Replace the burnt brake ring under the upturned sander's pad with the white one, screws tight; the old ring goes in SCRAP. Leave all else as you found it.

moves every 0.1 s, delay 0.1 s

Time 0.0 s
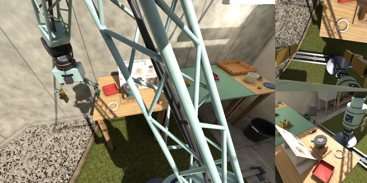C542 R412626373500600500598500518176e480467313

hold
B500505500
B500516500
B500531500
B500544500
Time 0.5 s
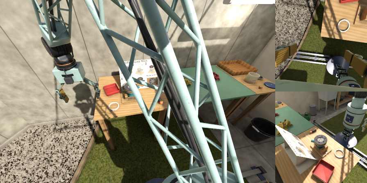C542 R412626373499600500598501519176e482467313

B500552500
B500551500
B500544500
B500532500
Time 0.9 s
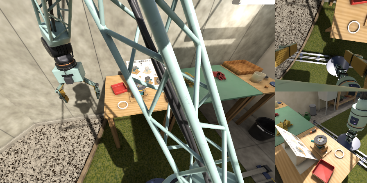C542 R412626373500600500598500518176e483467313

B500516500
hold
hold
hold
